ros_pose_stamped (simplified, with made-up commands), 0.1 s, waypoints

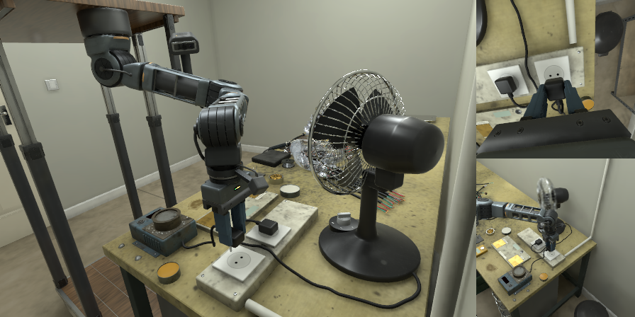R 898 -152 847, 0 -1 -100, 1 -100 1, 35. Camera 1217 -489 1165, -61 73 -32, 78 61 -10
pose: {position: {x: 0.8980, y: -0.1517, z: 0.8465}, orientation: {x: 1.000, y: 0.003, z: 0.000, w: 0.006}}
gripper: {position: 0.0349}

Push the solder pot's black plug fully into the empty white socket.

pose: {position: {x: 0.8981, y: -0.1514, z: 0.8479}, orientation: {x: 1.000, y: 0.002, z: 0.000, w: 0.006}}
gripper: {position: 0.0000}
